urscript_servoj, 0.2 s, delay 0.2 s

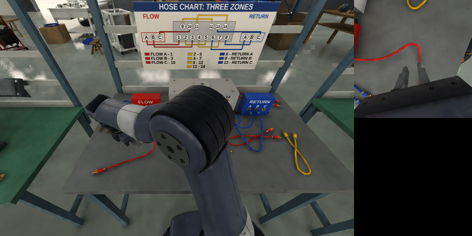R joints -52 32 75 -16 79 112, 390 326 96, 16 -24 -96, -82 -57 0, 26. Torso joints 405. Base. Head 0 44. Camera 23 154 585, 72 0 -69, 0 -100 0
servoj([-0.9134, 0.5523, 1.3108, -0.2866, 1.3795, 1.9486])
rq_move(196)
set_torso([0.405])
set_base([0.000, 0.000, 0.0000])
set_head([-0.0020, 0.7616])

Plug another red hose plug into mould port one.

servoj([-1.0448, 0.6771, 1.1741, -0.1848, 1.4396, 2.2573])
set_base([0.000, 0.000, 0.0001])
set_head([-0.0037, 0.7625])
